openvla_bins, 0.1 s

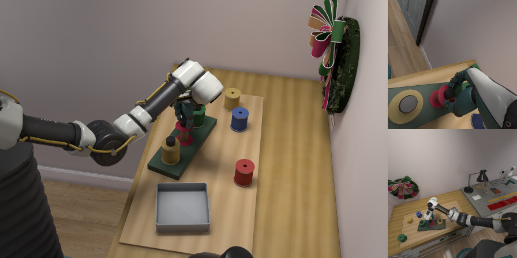R -28 -27 1430, -3 74 67, -43 -62 66, 34, tips 16 22 124, 24 71 125, 6 71 125, -10 41 58, -22 41 52. Base. Camera 1945, 3 -74 -67

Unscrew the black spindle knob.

128 129 128 127 156 154 92 128 128 128 128 128 128 128 128 128 128 127 132 128 129 129 128 128 128
